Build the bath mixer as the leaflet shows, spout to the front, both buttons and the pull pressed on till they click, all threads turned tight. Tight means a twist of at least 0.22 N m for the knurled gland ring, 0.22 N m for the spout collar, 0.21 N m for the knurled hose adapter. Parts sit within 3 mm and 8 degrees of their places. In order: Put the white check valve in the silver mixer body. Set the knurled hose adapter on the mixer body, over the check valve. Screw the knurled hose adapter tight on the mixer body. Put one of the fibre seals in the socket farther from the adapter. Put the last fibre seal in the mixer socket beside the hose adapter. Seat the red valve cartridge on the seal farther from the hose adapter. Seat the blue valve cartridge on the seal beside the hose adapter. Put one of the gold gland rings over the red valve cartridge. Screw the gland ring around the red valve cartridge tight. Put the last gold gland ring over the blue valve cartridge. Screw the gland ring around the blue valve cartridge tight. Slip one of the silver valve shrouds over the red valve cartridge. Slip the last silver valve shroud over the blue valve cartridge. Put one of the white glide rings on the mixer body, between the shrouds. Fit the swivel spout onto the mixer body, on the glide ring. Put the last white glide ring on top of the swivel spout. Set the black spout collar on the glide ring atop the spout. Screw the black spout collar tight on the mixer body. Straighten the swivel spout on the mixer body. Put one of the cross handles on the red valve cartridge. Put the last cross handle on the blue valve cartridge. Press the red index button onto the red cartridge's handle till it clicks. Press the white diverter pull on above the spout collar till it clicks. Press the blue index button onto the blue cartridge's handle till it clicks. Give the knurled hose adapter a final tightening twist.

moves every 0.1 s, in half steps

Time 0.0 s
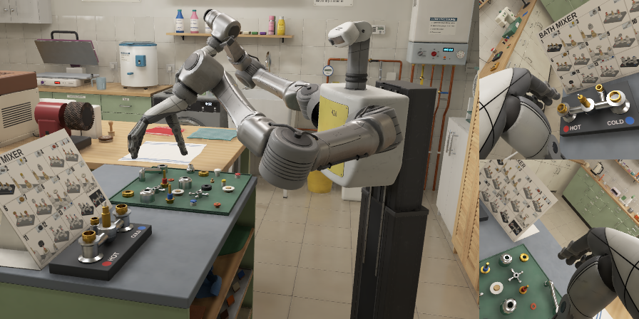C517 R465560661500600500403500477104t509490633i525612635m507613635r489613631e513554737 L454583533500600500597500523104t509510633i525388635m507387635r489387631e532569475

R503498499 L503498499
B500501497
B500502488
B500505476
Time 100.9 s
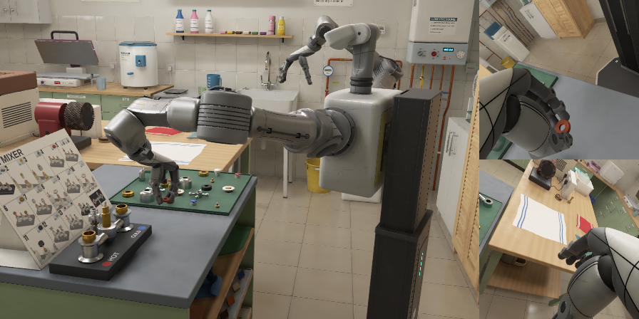C517 R558561730500600499414500551104t509490633i525612635m507613635r489613631e653553736 L452620543500600501435501424015t516465634i526433635m507434635r489453560e498550474

L426506418497500501500t500488496
L424506421t500488496
L423508423t500488497
L419506425t500488497
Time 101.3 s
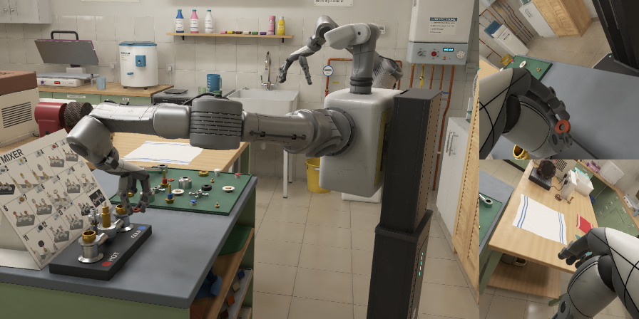C517 R558561730500600499414500551104t509490633i525612635m507613635r489613631e653553736 L436621527501600501435501424015t516465634i526433635m507434635r489453560e493554476

L417506429t500488497
L416506430t500488497
L425508438t500488496
L438512448t500488496m500505498
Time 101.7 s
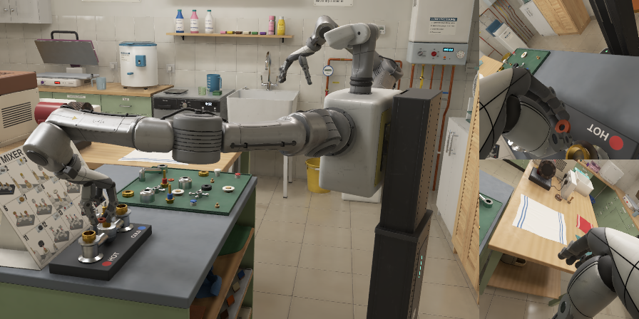C517 R558561730500600499414500551104t509490633i525612635m507613635r489613631e653553736 L418622512501600501435501424015t516465634i526433635m507434635r489453560e483563485

L465516469t500488496
L490520489t500488497
L502518497t500489497m500506498
L505514499t500489497e495500504
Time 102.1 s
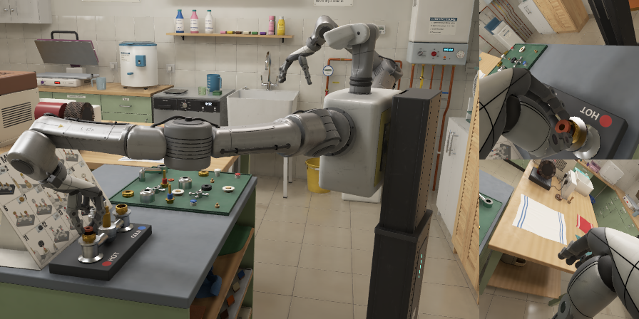C517 R558561730500600499414500551104t509490633i525612635m507613635r489613631e653553736 L413626508500600500435500424015t516465634i526433635m507434635r489453560e479567489

Lt500488497
Lt500488497i499506498m500504499
Lt500488496
Lt500487496
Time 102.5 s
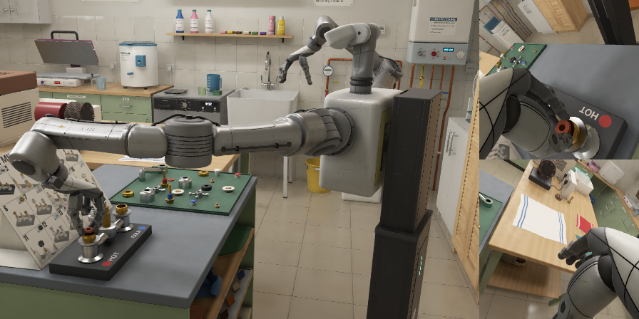C517 R558561730500600499414500551104t509490633i525612635m507613635r489613631e653553736 L413626509500600500435500424015t516466635i526434635m507435634r489453560e479566490

Lt500487496
L500502500495500497500t500488497
L499502502491500495500t500488497
L499504502492500493500t500487496
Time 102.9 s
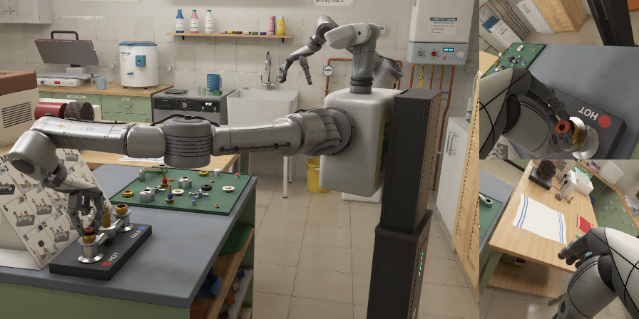C517 R558561730500600499414500551104t509490633i525612635m507613635r489613631e653553736 L413626509502600497435499424015t516465634i526434635m507435635r489453560e478567491

L501506503t500487496
Lt500487496
L501506498t500487496m500503500
Lt500487496
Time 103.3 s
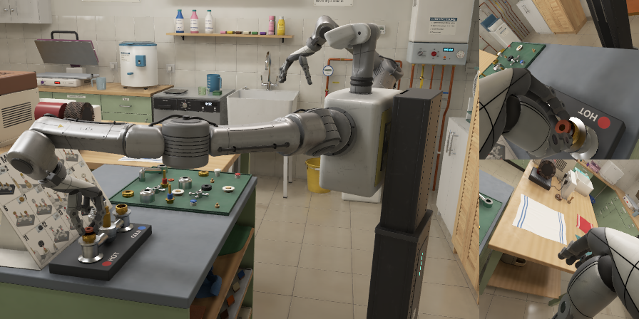C517 R558561730500600499414500551104t509490633i525612635m507613635r489613631e652553736 L413626509504600496435499424015t516466634i526434635m507435634r489453560e477567492

Lt500487496
Lt500487496
L502508501t500487496
Lt500491498i499504499m500502500
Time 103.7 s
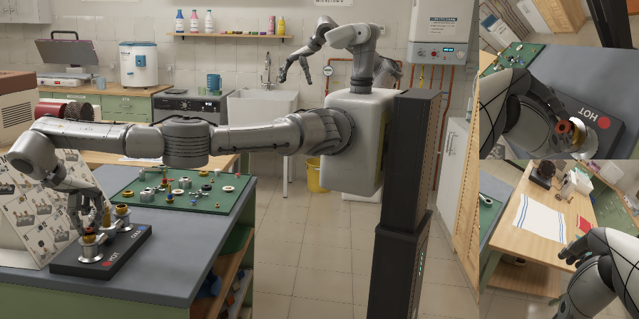C517 R558561730500600499414500551104t509490633i525612635m507613635r489613631e653553736 L413626509504600496435499424015t516466634i526434635m507435634r489453560e477567492

Lt500497499i500501499m500501500
L500508500t500499500i500499500m500499500
Lt500500499
Li500499500m500498501
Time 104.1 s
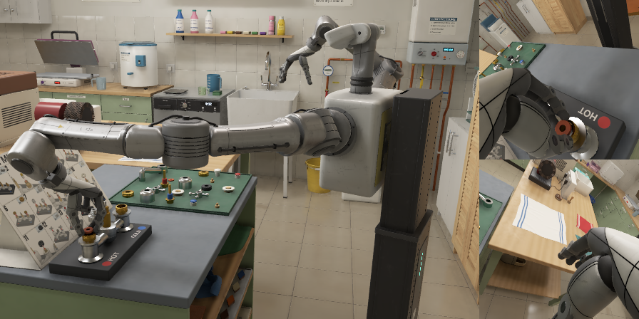C517 R558561730500600499414500551104t509490633i525612635m507613635r489613631e653553736 L413627509504600496435499424018t515468634i526433635m507435633r489453560e477567492

Lt500500499i500498500m500497501
Lt500502500i500496500m500495502
Lt499506500i500492500m500489502r500501503
Lt499506500i500492500m500486503r500501506
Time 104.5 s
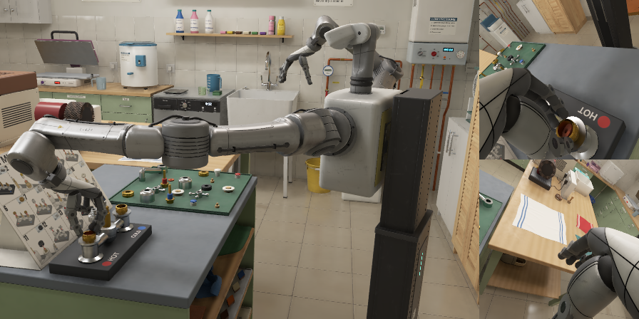C517 R558561730500600499414500551104t509490633i525612635m507613635r489613631e653553736 L413627509504600496435499424026t515472634i526427635m507432632r489454562e477567492

Lt499504500i500496500m500485504r500501506
Lt500501500m500486504r500501506
Lm500497501r500502505
Lm500504499
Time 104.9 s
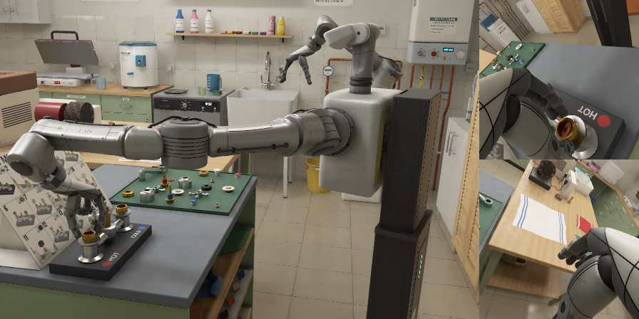C517 R558561730500600499414500551104t509490633i525612635m507613635r489613631e653553736 L413628509504600496435499424036t514474634i526425635m507419636r489456570e477568492

Lm500506499r500501502
hold
hold
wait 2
L504498500
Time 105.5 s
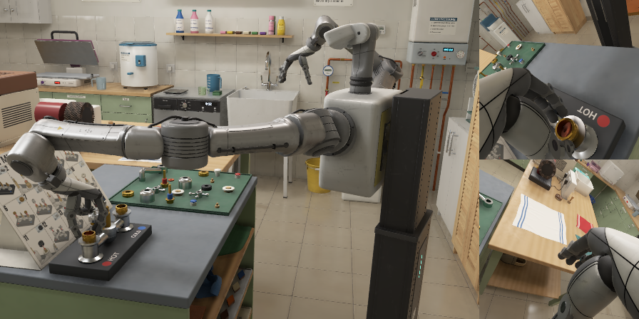C517 R558561730500600499414500551104t509490633i525612635m507613635r489613631e653553736 L413628509504600496435499424034t514474634i526425635m507424635r489457571e477568492

hold
L504498500
hold
hold
L502468501
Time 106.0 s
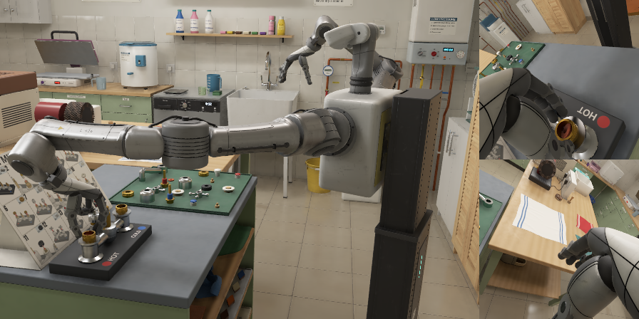C517 R558561730500600499414500551104t509490633i525612635m507613635r489613631e653553736 L413628509504600496435499424034t514474634i526425635m507424635r489457571e477567492

L502438501
L504428500
L504434500
L503460499
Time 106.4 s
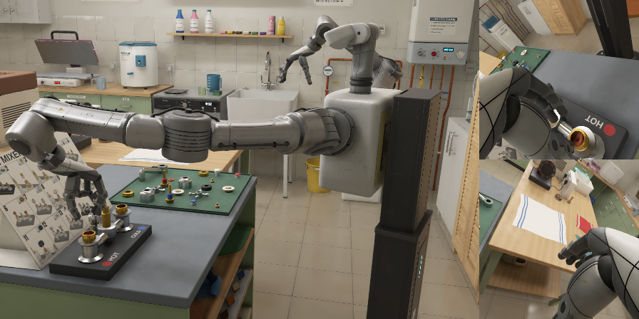C517 R558561730500600499414500551104t509490633i525612635m507613635r489613631e653553736 L413614509504600496435499424034t514474634i526425635m507424635r489457571e477563492

L503486499
hold
hold
L503498499t500499500i500499501
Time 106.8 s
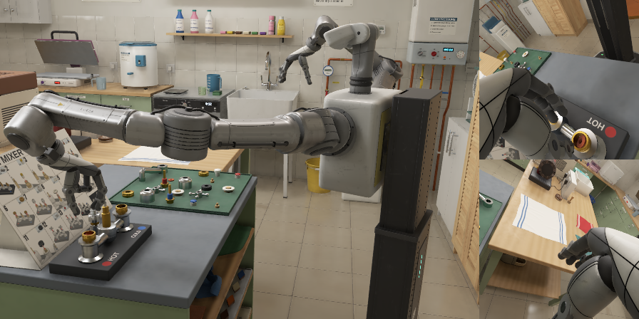C517 R558561730500600499414500551104t509490633i525612635m507613635r489613631e653553736 L413613509504600496435499424034t514474634i526425635m507424635r489457571e477562492

Lt501492500i501487501m500495502r500500502
Lt505469497i502466498m500476504r500501517
Lt511444485i502443485m500442497r497473551
Lt514433468i502438471m498427480r493418550
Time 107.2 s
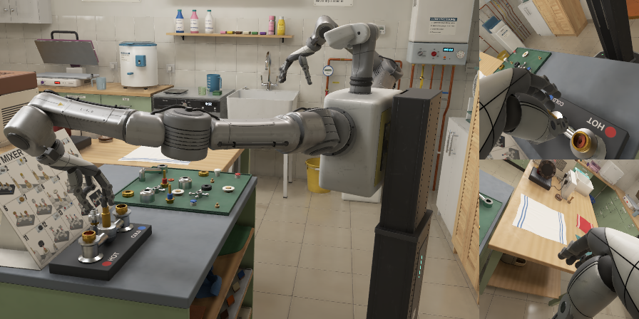C517 R558561730500600499414500551104t509490633i525612635m507613635r489613631e653553736 L413613509504600496435499424036t520444631i528388633m507395640r489456596e477562492

Lt511450468i500461476m498442474r493395517
Lt506476481i500485488m498475484r495417480
Lt501497497i500495495m499490491r499472485
Lt499506505i496508508m499504503r500495495
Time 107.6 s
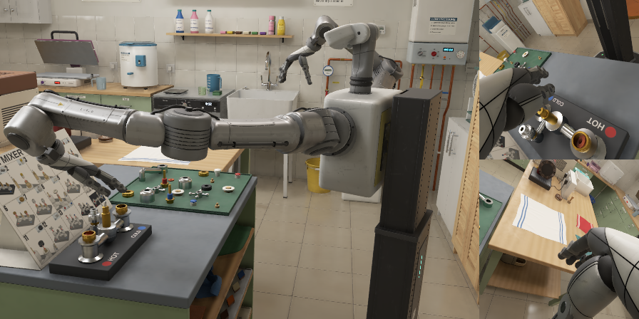C517 R558561730500600499414500551104t509490633i525612635m507613635r489613631e653553736 L413613509504600496435499424039t530398604i528348609m505339615r481350612e477562492

Lt497514503i490540526m499542520r501527516
Lt496530494i491576529m500595506r504573513
Lt494543484i494579516m502600466r507599476
Lt495537483i499555501m503563446r506573448
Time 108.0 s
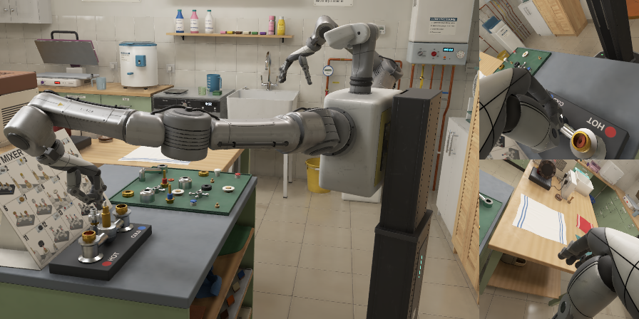C517 R558561730500600499414500551104t509490633i525612635m507613635r489613631e653553736 L413613509504600496435499424000t524438600i517425639m505445606r487445609e477562492

Lt498519484i501527497m502519461r504529451
Lt499508492i501509498
Lt499505497i500505499r500500492
L503500499i500505499m500500499
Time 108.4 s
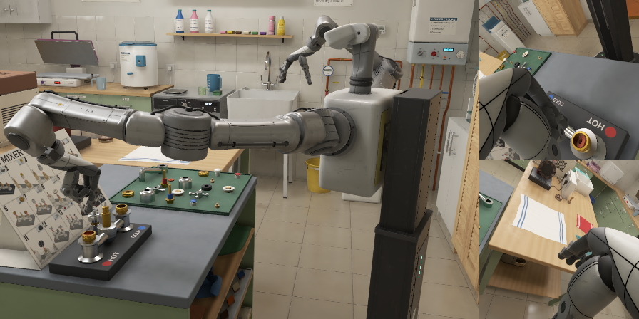C517 R558561730500600499414500551104t509490633i525612635m507613635r489613631e653553736 L413613509504600496435499424000t523450587i518443636m507453581r489457573e477562492

L502512497501500503500i501505499
L500526493502500504500i501504499
L499534490504500505500
L501536491505500503500
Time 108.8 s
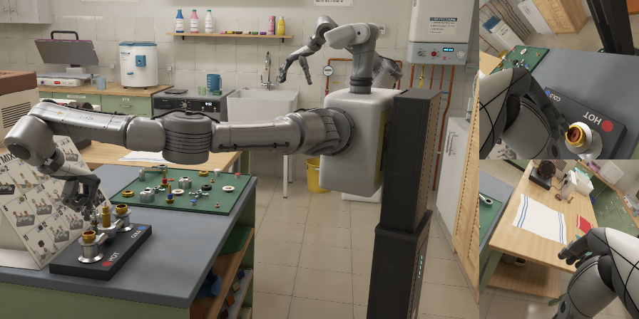C517 R558561730500600499414500551104t509490633i525612635m507613635r489613631e653553736 L413619508502600498435499424000t523452587i519448635m507453580r489457571e478564491

L501528494505500503500
L502520497
L503516499
L503514499
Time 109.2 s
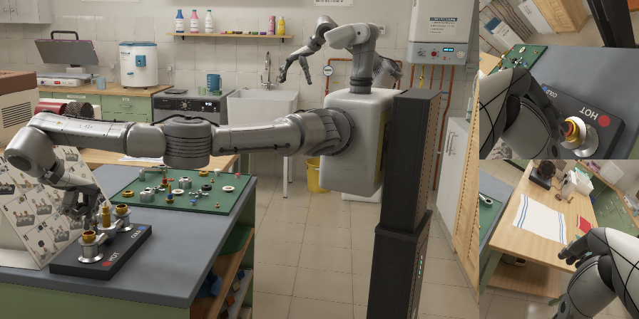C517 R558561730500600499414500551104t509490633i525612635m507613635r489613631e653553736 L413624507501600500435500424000t523452587i519448635m507453580r489457571e478566490

L503508499
hold
hold
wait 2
L502504501
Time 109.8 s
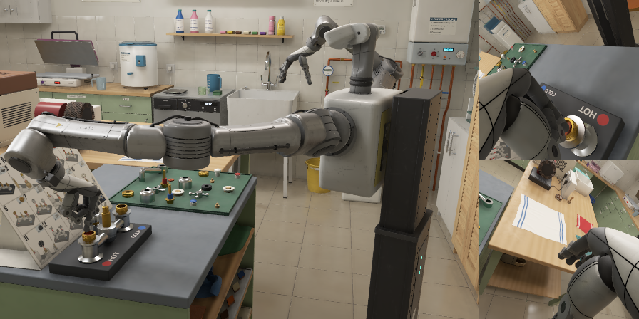C517 R558561730500600499414500551104t509490633i525612635m507613635r489613631e653553736 L413625507501600500435500424000t523452587i519448635m507453580r489457571e478567490

L502510501
L503512499
L503510499
L503512499e496500507
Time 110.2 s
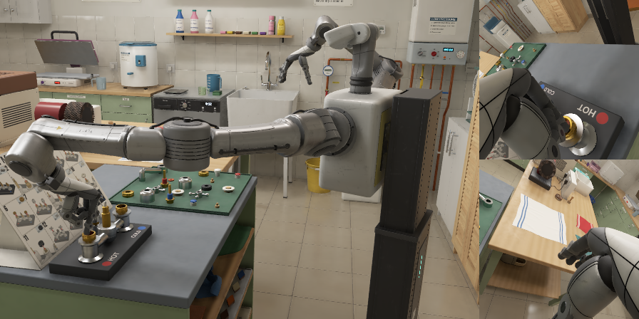C517 R558561730500600499414500551104t509490633i525612635m507613635r489613631e653553736 L413627507501600500435500424000t523452587i519449634m507453580r489457571e478568491

L502514501
L501514503i499499500
L501516503
L500514500
